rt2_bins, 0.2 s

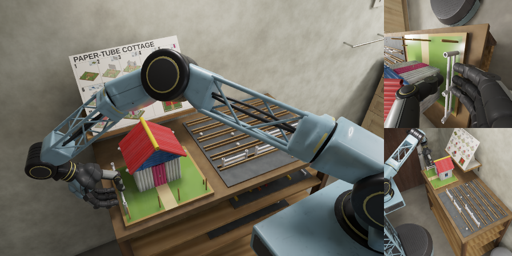R 636 446 85, -4 -59 -80, 5 80 -59, 18, tips 0 -22 176, 30 19 178, 0 19 178, -30 19 179. Base. Camera -77 489 870, 70 -35 -62, -47 -88 -3

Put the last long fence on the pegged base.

0 123 133 154 131 122 121 225 128 128 128 128 128 128 128 128 128 128 128 128 128 128 128
